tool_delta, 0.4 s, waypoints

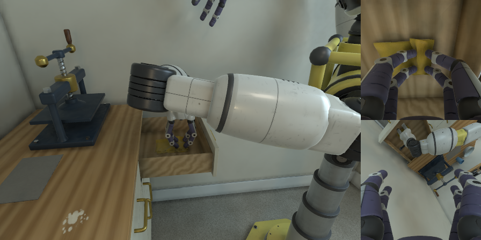R 88 -11 1030, -56 82 -9, -41 -37 -84, 202, tips 29 -117 235, 29 116 235, -29 116 235, -29 -116 235. L -5 645 980, 0 100 0, 100 0 5, 24, tips 30 24 235, 29 -25 235, -29 -25 235, -29 24 235. Camera 1350, -1 46 89, 100 1 0

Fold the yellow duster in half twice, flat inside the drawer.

R500500500t500500500i500500500m500500500r500500500 L499494502500500500488t500494500i500506500m500508500r500492500
